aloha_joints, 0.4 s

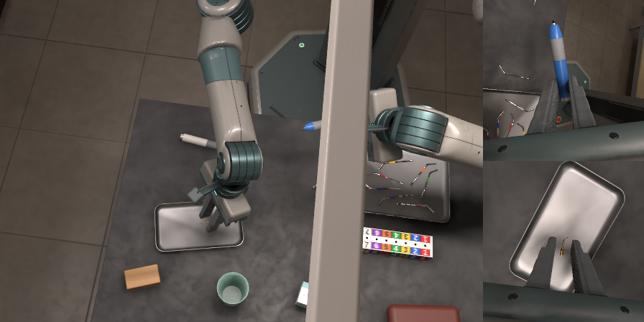R joints 79 -15 -81 37 -120 85 -104, 763 125 18, 23 -10 -97, -39 -92 0, 24. L joints 68 59 -50 116 -63 91 25, 473 229 209, -18 -55 -82, -49 -67 56, 17. Torso joints 648. Camera 1095 429 1326, -34 -24 -91, -66 75 5
[1.184, 1.034, -0.879, 2.026, -1.104, 1.589, 0.443, 0.13, 1.372, -0.264, -1.406, 0.653, -2.102, 1.481, -1.823, 0.19, 0.648]

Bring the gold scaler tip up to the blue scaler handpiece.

[1.185, 1.034, -0.878, 2.026, -1.103, 1.589, 0.444, 0.00, 1.372, -0.258, -1.403, 0.659, -2.098, 1.479, -1.822, 0.00, 0.648]
